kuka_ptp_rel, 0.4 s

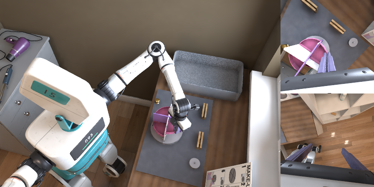R joints -24 130 36 99 -53 89 -150, 419 -336 323, 0 0 -100, 0 -100 0, 128. L joints -42 113 36 114 -77 76 103, 391 362 148, -1 0 -100, 91 -41 -1, 3. Torso joints 364. Base. Camera 612 -233 1418, -34 44 -83, 81 58 -2

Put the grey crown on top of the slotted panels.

R: PTP_REL {A1 0.06, A2 -0.06, A3 -0.02, A4 0.07, A5 -0.02, A6 0.00, A7 0.02}
L: PTP_REL {A1 0.15, A2 -0.06, A3 -0.04, A4 -0.04, A5 0.14, A6 0.11, A7 -0.13}
L: GRIP(69.6)
